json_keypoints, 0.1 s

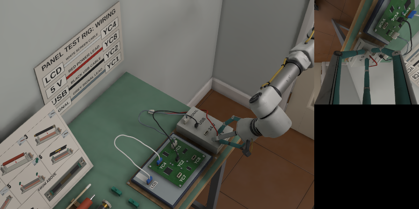R 412 -193 67, 58 -10 -81, 80 -13 59, 27, tips 0 -13 198, 20 12 199, -20 13 199. Base. Camera 172 761 1437, 29 -56 -78, -89 -46 0
{"arm": {"points": [341.8, -181.7, 164.1, 393.1, -190.4, 53.4, 430.8, -196.5, 81.5], "thumb": [0.0, -13.3, 198.2], "index": [19.7, 12.5, 199.1], "middle": [-20.1, 12.6, 199.1]}, "base": [0.0, 0.0, 0.000]}

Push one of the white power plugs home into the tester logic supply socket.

{"arm": {"points": [341.8, -181.8, 164.0, 392.0, -190.4, 52.5, 431.7, -196.9, 82.1], "thumb": [0.0, -19.7, 198.9], "index": [18.4, 10.7, 199.1], "middle": [-19.2, 11.2, 199.1]}}
